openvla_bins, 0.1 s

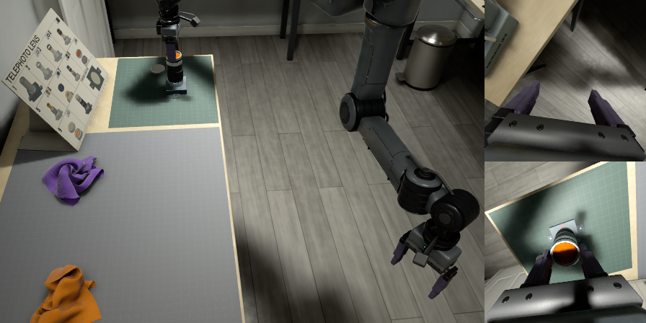R -239 -376 1565, -2 70 72, -4 71 -70, 53. L 388 253 1006, -12 76 64, -59 -57 57, 94. Base. Camera 1008, 4 -70 -71

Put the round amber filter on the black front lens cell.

128 128 128 128 137 137 170 128 128 128 128 128 128 255 128 128 128
